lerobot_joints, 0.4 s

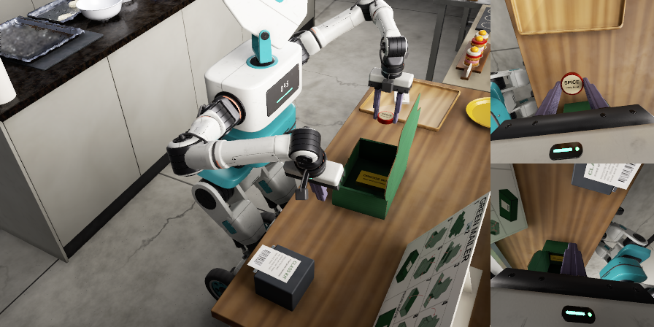R joints 132 61 -115 80 -48 100 -73, 448 -332 1021, -4 42 -91, -100 -9 0, 0. L joints 125 45 -112 109 -66 87 -27, 418 207 922, 0 1 -100, 100 9 0, 55. Torso joints 240. Base. Camera 833 -1143 1869, -47 61 -63, 83 55 -8
{"right_j1.pos": 131.9, "right_j2.pos": 61.4, "right_j3.pos": -114.8, "right_j4.pos": 80.1, "right_j5.pos": -48.4, "right_j6.pos": 99.6, "right_j7.pos": -73.2, "right_grip.pos": 0, "left_j1.pos": 124.8, "left_j2.pos": 45.4, "left_j3.pos": -111.8, "left_j4.pos": 108.5, "left_j5.pos": -66.3, "left_j6.pos": 87.3, "left_j7.pos": -27.1, "left_grip.pos": 43, "t1.pos": 240.0, "forward.pos": 0.0, "left.pos": 0.0, "turn_left.pos": 0.0}

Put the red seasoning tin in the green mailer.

{"right_j1.pos": 131.9, "right_j2.pos": 61.4, "right_j3.pos": -114.8, "right_j4.pos": 80.0, "right_j5.pos": -48.4, "right_j6.pos": 99.6, "right_j7.pos": -73.2, "right_grip.pos": 0, "left_j1.pos": 122.5, "left_j2.pos": 29.5, "left_j3.pos": -109.0, "left_j4.pos": 99.8, "left_j5.pos": -62.7, "left_j6.pos": 84.2, "left_j7.pos": -20.7, "left_grip.pos": 40, "t1.pos": 239.8, "forward.pos": 0.0, "left.pos": 0.0, "turn_left.pos": 0.0}
